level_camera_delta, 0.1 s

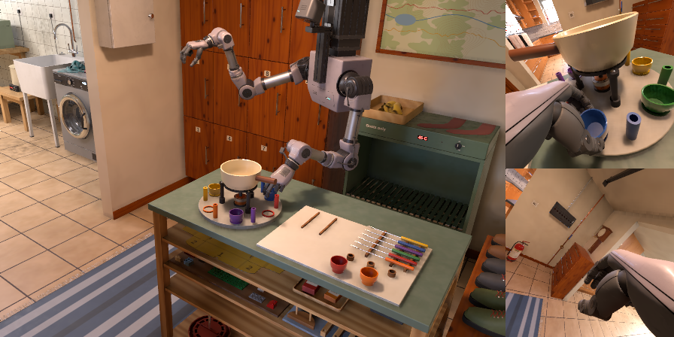R -317 431 2272, -42 89 -17, -77 -45 -45, 30, tips 15 25 125, 22 69 125, 5 70 125, -11 40 66, -27 38 59. L 107 874 1720, -29 94 20, 57 0 82, 50, tips 16 -14 125, 23 -79 126, 5 -79 125, -12 -43 55, -28 -40 51. Base. Camera 931, 1 41 91, 100 -3 0

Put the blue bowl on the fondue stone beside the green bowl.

R500500500t500500500i500500500m500500500r500501499l500500500 L500501500500499500501t500501500i500499500m500499500r500500500l500500501 B500500500
